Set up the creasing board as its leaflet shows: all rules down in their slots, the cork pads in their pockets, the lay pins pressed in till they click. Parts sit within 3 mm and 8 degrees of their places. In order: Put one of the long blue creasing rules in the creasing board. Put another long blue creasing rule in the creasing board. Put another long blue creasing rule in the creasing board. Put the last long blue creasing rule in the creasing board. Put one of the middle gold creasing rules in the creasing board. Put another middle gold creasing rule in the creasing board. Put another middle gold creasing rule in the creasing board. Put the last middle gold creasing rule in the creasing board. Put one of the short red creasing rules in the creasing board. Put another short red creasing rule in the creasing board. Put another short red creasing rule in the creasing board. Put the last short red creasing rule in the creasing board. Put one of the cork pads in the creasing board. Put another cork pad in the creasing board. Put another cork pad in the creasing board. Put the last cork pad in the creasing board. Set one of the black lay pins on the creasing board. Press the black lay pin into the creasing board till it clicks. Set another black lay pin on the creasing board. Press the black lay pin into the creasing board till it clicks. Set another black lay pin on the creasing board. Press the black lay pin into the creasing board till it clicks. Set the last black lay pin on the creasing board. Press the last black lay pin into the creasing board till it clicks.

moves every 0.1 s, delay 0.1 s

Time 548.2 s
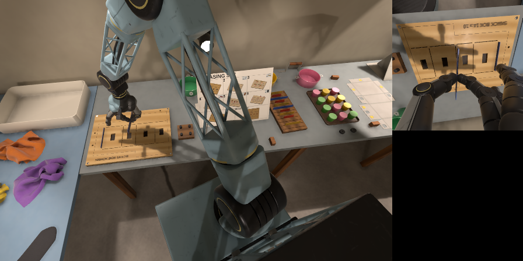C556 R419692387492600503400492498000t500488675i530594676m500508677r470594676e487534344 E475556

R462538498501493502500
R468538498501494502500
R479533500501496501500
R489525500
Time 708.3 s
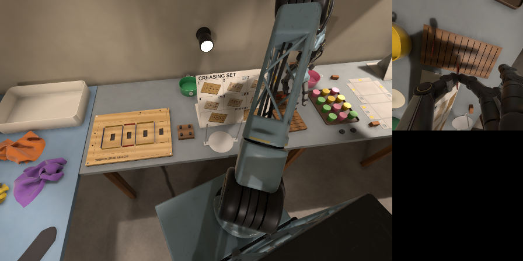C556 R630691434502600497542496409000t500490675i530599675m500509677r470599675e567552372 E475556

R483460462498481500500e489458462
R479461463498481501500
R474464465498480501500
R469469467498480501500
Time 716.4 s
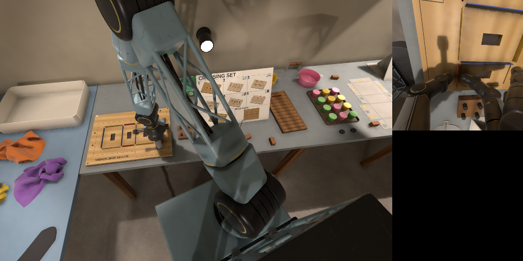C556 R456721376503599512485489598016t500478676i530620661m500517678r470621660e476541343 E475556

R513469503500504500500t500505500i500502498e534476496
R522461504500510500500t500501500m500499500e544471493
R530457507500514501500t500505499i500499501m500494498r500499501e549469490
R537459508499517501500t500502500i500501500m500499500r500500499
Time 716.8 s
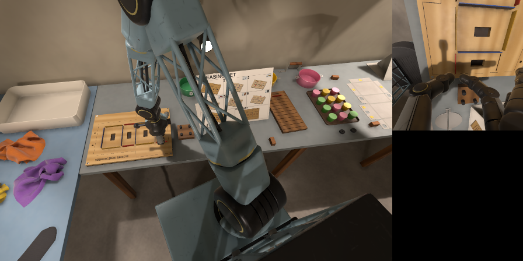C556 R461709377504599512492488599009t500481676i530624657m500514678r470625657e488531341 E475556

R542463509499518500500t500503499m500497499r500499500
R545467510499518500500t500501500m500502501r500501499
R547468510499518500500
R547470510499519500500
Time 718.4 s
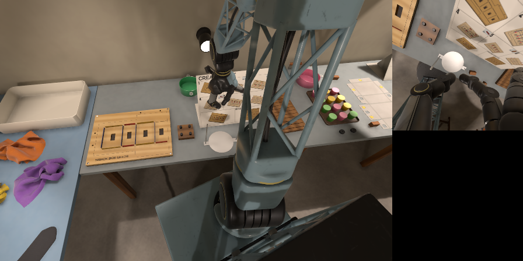C556 R534664392508600502584492554006t500484676i530622659m500514678r470625657e535507315 E475556

R546491507500519500500
R547493508500519500500
R548495508500519500500
R548496507500519500500
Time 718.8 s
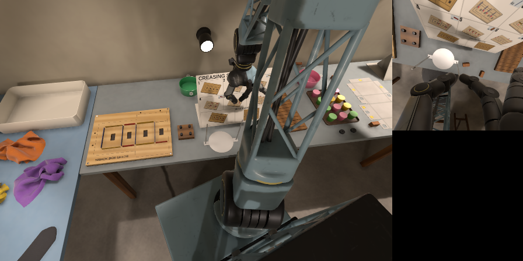C556 R554660395507600500595493529006t500484676i530622659m500514678r470625657e540508315 E475556

R547498507500519499500
R547499507500519499500
R548500508500519500500
R548501508501519500500
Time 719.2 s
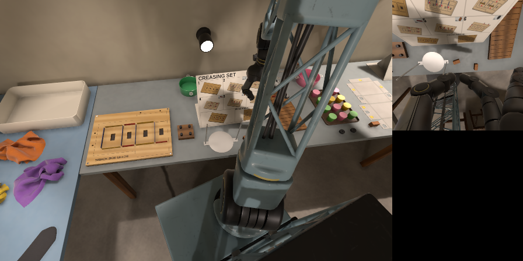C556 R573659398507600498600493502006t500484676i530622659m500514678r470625657e544509320 E475556

R548503510501519500500
R546505513501519500500e518511522
R546508516500519500500e519514525
R546510518500519499500e519517527
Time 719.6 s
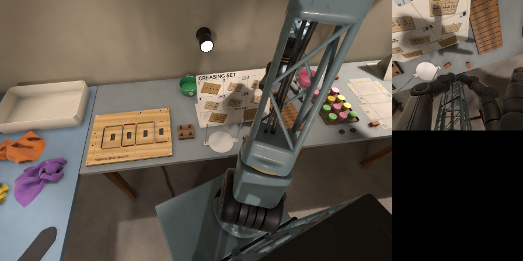C556 R593660402505600497597494475006t500484676i530622659m500514678r470625657e551513328 E475556

R543513521501519499500e518519530
R539516525501519500500
R537520527501519500500
R534523531501519500500
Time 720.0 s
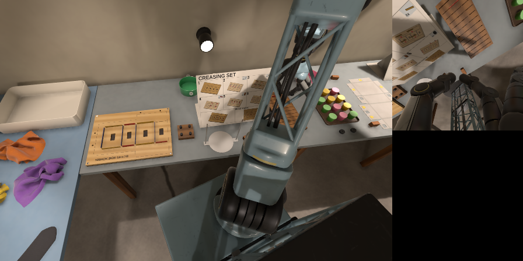C556 R610665411504600495586494450006t500484676i530622659m500514678r470625657e559521341 E475556

R529525535501519499500
R524528537501519499500
R519532540502519499500
R515534541502519499500
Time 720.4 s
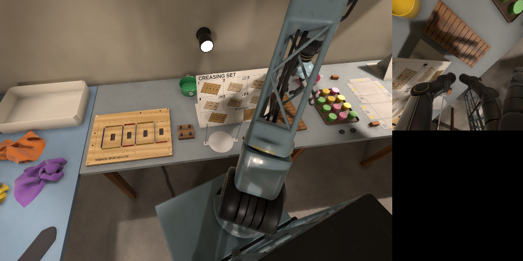C556 R623676424503600494569494428006t500484676i530622659m500514678r470625657e565535357 E475556

R512534542502519500500
R510535544501518500500
R509536544501518499500
R509538543502517499500e508548530
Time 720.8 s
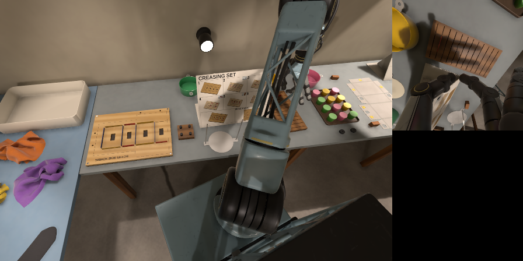C556 R628690442501600495547495412006t500484676i530622659m500514678r470625657e568553372 E475556

R508539539502516499500e510547525
R509539532502515499500
R506536525502512500500
R503529517
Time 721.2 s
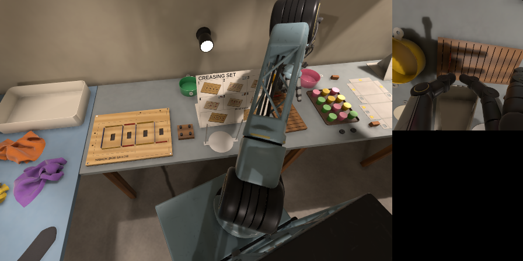C556 R632706457501600495525495403006t500484676i530622659m500514678r470625657e572573384 E475556

R502520509501502499500
R500512503
R500506500
R500502499501500500500
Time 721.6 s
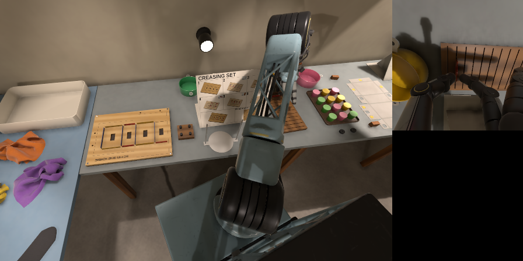C556 R633715462501600495520495402006t500484676i530622659m500514678r470625657e573583388 E475556

hold
hold
hold
hold
hold
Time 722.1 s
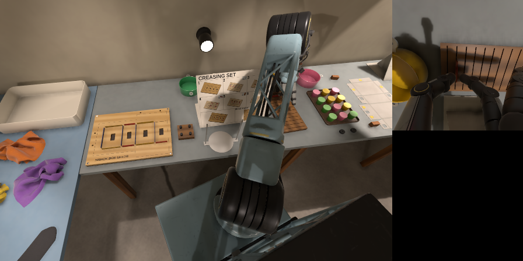C556 R633716462501600496519496402006t500484676i530622659m500514678r470625657e573583388 E475556

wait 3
R499499501
hold
R500500500
hold
R500504500
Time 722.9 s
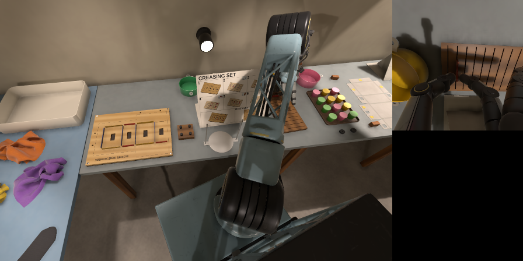C556 R633716462501600496520496402006t500484676i530622659m500514678r470625657e573583388 E475556

R500511501
R501516501
R501517501
R501511500
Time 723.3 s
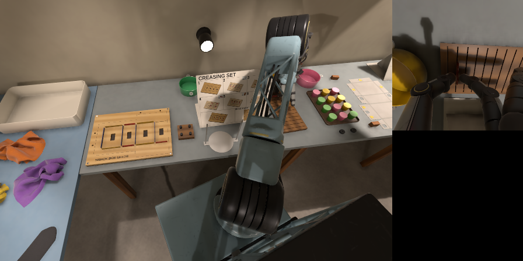C556 R633719462501600496520496402006t500484676i530622659m500514678r470625657e574586389 E475556

R500505500
hold
hold
Rt500503500i500502498m500497500
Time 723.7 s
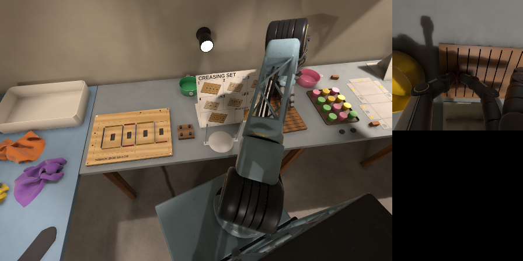C556 R633722463501600496520496402006t500484676i530622659m500514678r470625657e575588389 E475556

Rt500505500m500495500
hold
Rt500505500m500495500
R500497500t500501499m500497498r500499501
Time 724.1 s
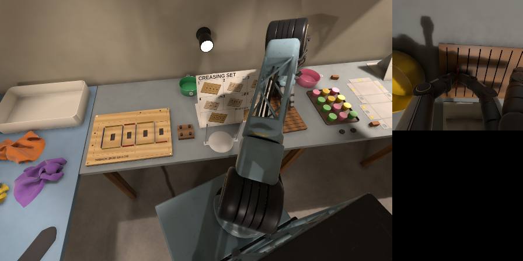C556 R633722463501600496520496402000t500487676i530621660m500510678r470625657e575588389 E475556

R500491500t500505497i500501499m500490495r500495504
R500484500t500509495i500497503m500484492r500493506
R500479500t500511495i500493506m500484492r500493506
R500482500i500491507r500492506
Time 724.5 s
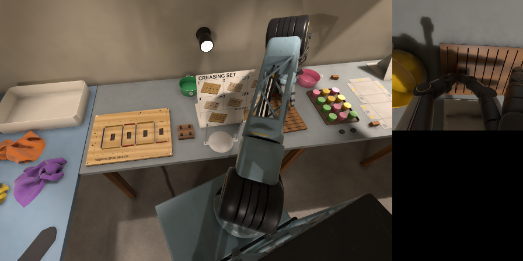C556 R633718463501600496519496402000t500488675i530619662m500509677r470620661e574585389 E475556

R500491500t500510496i500492506r500492506
Ri500494505r500492506
Ri500496503r500492505
Ri500497502r500492505
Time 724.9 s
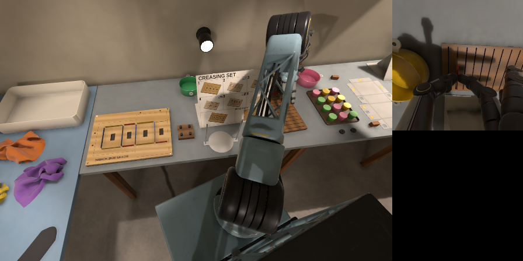C556 R633715463501600496520496402000t500489675i530611668m500508677r470611668e573583388 E475556

R499493497r500492505
R497482493500499500500r500492505
R496469484500496500500
R494461475499490500500i500498501r500496502
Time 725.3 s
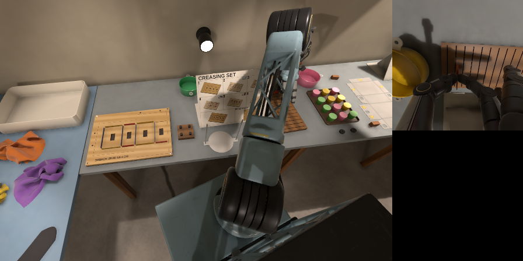C556 R633710461501600496521496402000t500489675i530608670m500508677r470602674e573580387 E475556

R492459467499486500500
R489459461499484500500
R489461457499484501500i500497502r500499500
R489462456499483501500e495451464
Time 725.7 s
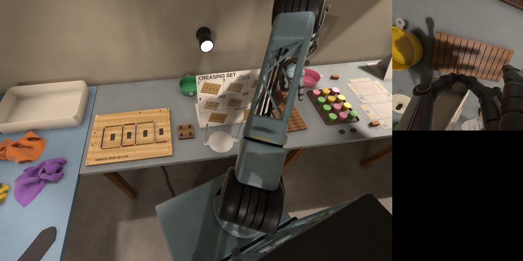C556 R629694447502600496539496408000t500489675i530606671m500508677r470599675e569560378 E475556

R488464455498482501500r500498501e495453463
R486463455498481500500r500497501e492455462
R482464456498481500500i500501499
R478466458498481501500
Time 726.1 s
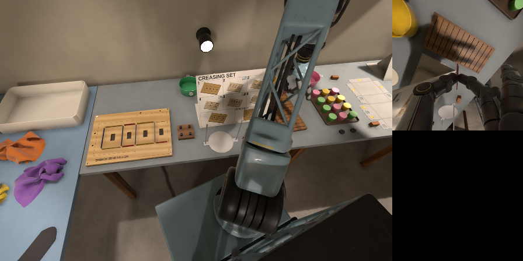C556 R624679429503600496561495421000t500489675i530603673m500508677r470596676e566540362 E475556

R472469460498481501500
R466473463498481501500i500498501
R460477467498480500500
R456481472498480500500i500496502m500485493
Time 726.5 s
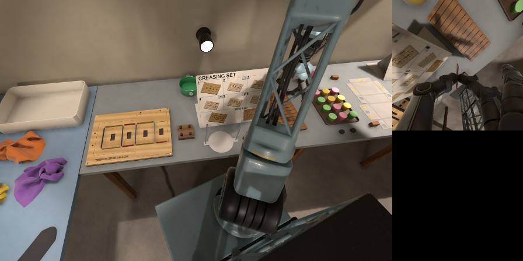C556 R612667413503600496580495441000t500489675i530604673m500508677r470595676e560525345 E475556

R453484475498480500500
R451488479498481501500
R449491482498481501500i500497501
R448494486498480500500e486488475
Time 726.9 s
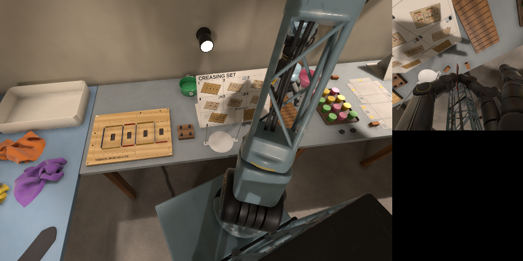C556 R593661403505600496594494465000t500489675i530600674m500508677r470595676e551515331 E475556

R448495488498480500500
R448496489499480500500i500497501
R448498491499481501500
R447500492499480500500
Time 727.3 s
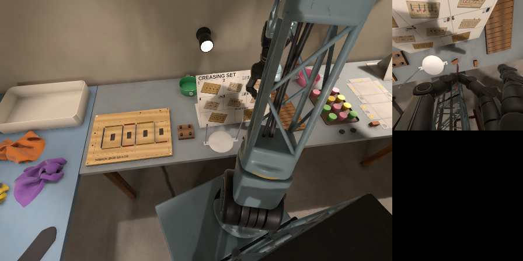C556 R572659398507600496600493493000t500489675i530597675m500508677r470595676e544510321 E475556

R448500493499481500500
R447500493499480500500
R448500493499481500500
R448500493499481500500
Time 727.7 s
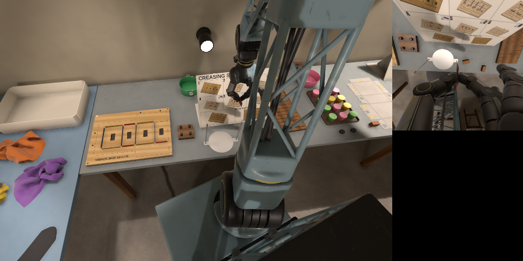C556 R550659395509600497597492521000t500489675i530595676m500508677r470595676e539508316 E475556

R448500493499481500500
R448499492499480500500
R447500493499480500500
R447501494499481501500
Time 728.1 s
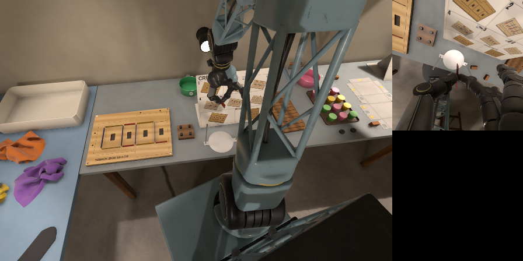C556 R529659392510599499588491548000t500489675i530595676m500508677r470595676e533507313 E475556

R447503494499481500500
R447504495500480500500
R446506496500480500500
R446508498500481500500
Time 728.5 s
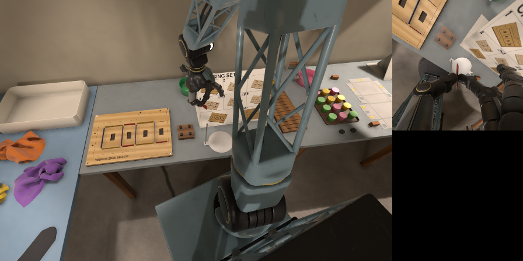C556 R507660389511599501571491570000t500489675i530595676m500508677r470595676e528507313 E475556

R446512501500481500500e486508520
R446516503500480500500
R448520506500481500500
R450525509500481500500
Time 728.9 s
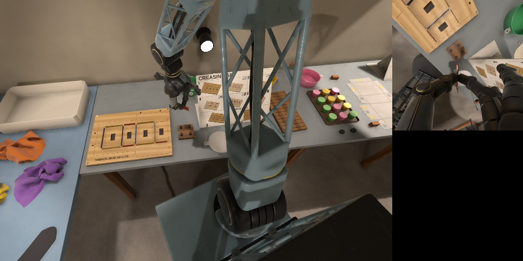C556 R485666390512599504548491587000t500489675i530595676m500508677r470595676e521511321 E475556

R454531514500481501500
R460537519500481501500
R467541523500482500500
R472544526501482500500
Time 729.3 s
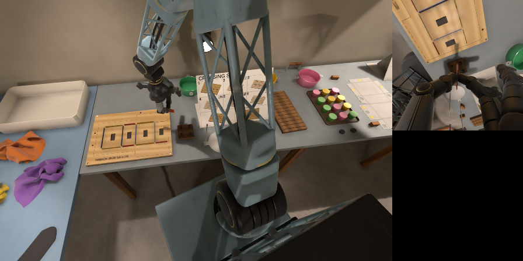C556 R467679396511599506523492597000t500489675i530595676m500508677r470595676e511519335 E475556

R475546527501483500500
R478547526501483500500
R480546524501484500500
R483545522501486501500e483535531
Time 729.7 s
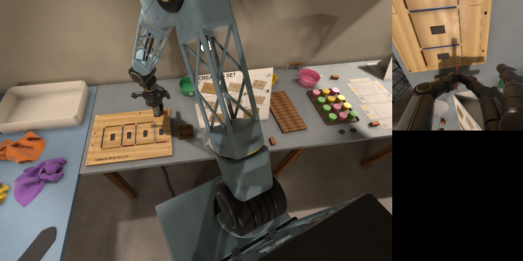C556 R456698406510599508499492600000t500489675i530595676m500508677r470595676e500534352 E475556

R487540517501489501500e486531525
R492532512502494501500e488524517
R495521507
R499513502501499500500
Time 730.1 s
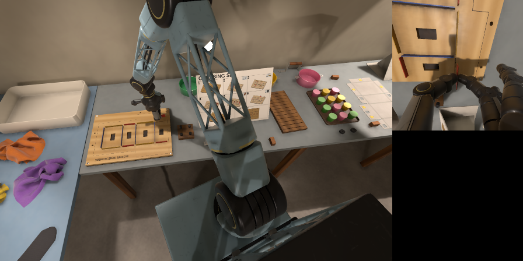C556 R451713412508599510486491599000t500489675i530595676m500508677r470595676e494547362 E475556

R501507501
R501504501
R501502501
hold
